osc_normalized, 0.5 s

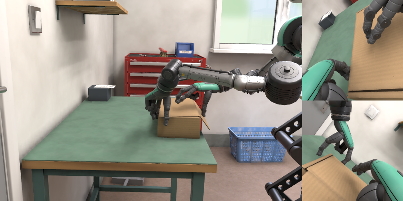R 529 52 872, 50 10 -86, 84 21 51, 96, tips 13 -18 120, 24 106 124, 7 106 125, -10 40 66, -21 39 59. L 640 154 848, 1 0 -100, -50 86 0, 70, tips 15 -4 124, 22 -90 125, 6 -89 125, -10 -41 66, -22 -39 60. Base. Camera 564 1176 1152, 11 -97 -22, -99 -11 2

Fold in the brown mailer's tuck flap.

[-0.167, -0.018, 0.013, 0.020, -0.100, 0.058, -0.56, 0.008, 0.025, -0.001, 0.000, 0.000, 0.000, 0.000, 0.000, 0.000, 0.000, 0.000, 0.000, 0.000, 0.000, 0.000, 0.000, 0.000, 0.000, 0.000, 0.000, 0.000, -0.42, 0.000, 0.000, 0.000, 0.000, 0.000, 0.000, 0.000, 0.000, 0.000, 0.000, 0.000, 0.000, 0.000, 0.000, 0.000, 0.000, 0.000, 0.000]
